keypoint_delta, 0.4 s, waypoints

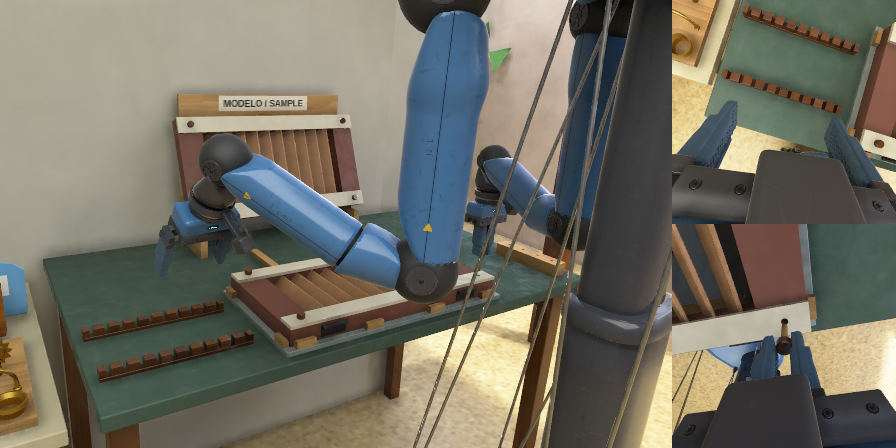R 384 443 1277, 0 100 0, 84 0 54, 17. L -226 342 863, -34 85 40, 76 0 65, 94. Base. Camera 558, 2 30 96, 100 -5 0

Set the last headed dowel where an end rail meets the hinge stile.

R501516501511501508483501490 L500500500 B500500500
